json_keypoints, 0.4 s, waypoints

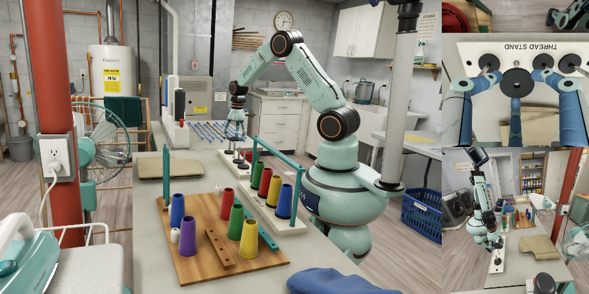R 219 -467 136, 0 1 -100, 48 88 1, 53, tips 0 -31 146, 31 19 147, -31 18 147. Base. Camera 683 919 525, -26 -92 -29, -97 25 5
{"arm": {"points": [218.5, -468.0, 256.4, 201.2, -499.3, 136.2, 236.0, -435.4, 136.5], "thumb": [0.0, -31.4, 146.5], "index": [31.1, 18.5, 146.6], "middle": [-30.5, 18.2, 146.9]}, "base": [0.0, 0.0, 0.000]}

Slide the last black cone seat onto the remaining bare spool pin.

{"arm": {"points": [218.4, -468.0, 245.3, 204.6, -492.8, 125.2, 232.3, -442.0, 125.5], "thumb": [0.0, -28.0, 145.3], "index": [25.9, 14.6, 144.6], "middle": [-25.8, 14.2, 145.5]}}
